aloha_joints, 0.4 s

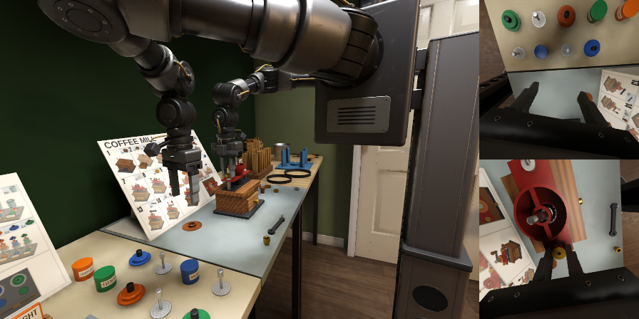R joints 97 -15 -109 77 -71 11 87, 475 87 1017, 0 0 -100, -99 -10 0, 24. L joints 108 53 -123 127 -69 -1 64, 408 350 1032, 0 0 -100, 99 -11 0, 76. Torso joints 852. Base. Camera -33 698 1227, 58 -79 -19, -81 -59 -4
[1.893, 0.927, -2.139, 2.218, -1.208, -0.026, 1.124, 0.69, 1.691, -0.257, -1.908, 1.350, -1.234, 0.197, 1.515, 0.22, 0.852, 0.000, 0.000, 0.000]

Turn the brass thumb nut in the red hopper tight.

[1.896, 0.928, -2.138, 2.217, -1.210, -0.022, 1.123, 0.69, 1.681, -0.255, -1.895, 1.346, -1.246, 0.184, 2.435, 0.14, 0.850, 0.000, 0.000, 0.000]
